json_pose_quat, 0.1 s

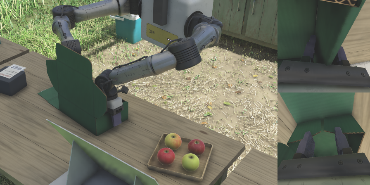R 557 -61 892, -1 0 -100, -100 -3 1, 47. L 552 195 839, 0 22 -98, -3 98 22, 34. Base. Camera 1420 1267 1846, -58 -62 -54, -74 68 1
{"right": {"position": [0.557, -0.061, 0.892], "rotation": [0.001, 0.719, -0.696, -0.003], "gripper": 0.047}, "left": {"position": [0.552, 0.195, 0.839], "rotation": [0.002, -0.013, 0.994, 0.110], "gripper": 0.034}, "base": [0.000, 0.000, 0.000]}

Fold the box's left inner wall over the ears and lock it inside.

{"right": {"position": [0.557, -0.063, 0.884], "rotation": [0.000, 0.718, -0.696, 0.000]}, "left": {"position": [0.550, 0.198, 0.821], "rotation": [-0.002, -0.016, 0.992, 0.126]}}
